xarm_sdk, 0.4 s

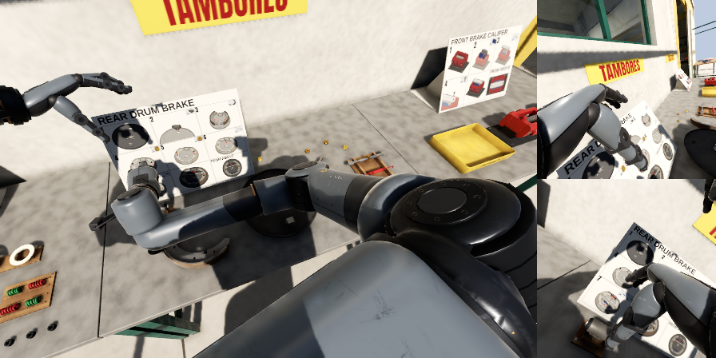R 596 70 133, 34 2 -94, 93 -18 33, 96, tips 17 -13 122, 29 106 123, 6 107 125, -13 40 67. L 640 36 359, -12 -62 -78, -60 67 -44, 96, tips 17 13 122, 29 -106 123, 6 -107 125, -18 -107 121. Camera 113 -38 672, 51 -31 -81, -52 -85 0
right.set_servo_cartesian([596.4, 69.6, 133.1, 160.6, -4.6, 80.7])
right.set_gripper_position(850)
right.move_thumb(16.9, -12.9, 121.9)
right.move_index(29.1, 106.0, 123.5)
right.move_middle(5.6, 107.0, 124.6)
right.move_ring(-13.1, 40.3, 66.8)
left.set_servo_cartesian([639.7, 36.1, 359.1, -150.6, -27.0, -152.6])
left.set_gripper_position(850)
left.move_thumb(16.9, 12.7, 121.9)
left.move_index(29.1, -106.0, 123.5)
left.move_middle(5.6, -106.9, 124.6)
left.move_ring(-18.0, -107.0, 121.0)

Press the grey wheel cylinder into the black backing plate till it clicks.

right.set_servo_cartesian([580.7, 75.8, 132.4, 163.0, -0.7, 78.6])
right.move_thumb(16.8, -12.6, 122.0)
right.move_index(29.1, 105.9, 123.5)
right.move_middle(5.6, 106.9, 124.6)
right.move_ring(-13.0, 40.1, 66.8)
left.set_servo_cartesian([639.6, 35.9, 359.4, -150.6, -27.0, -152.6])
left.move_thumb(16.8, 12.6, 122.0)
left.move_index(29.1, -105.9, 123.5)
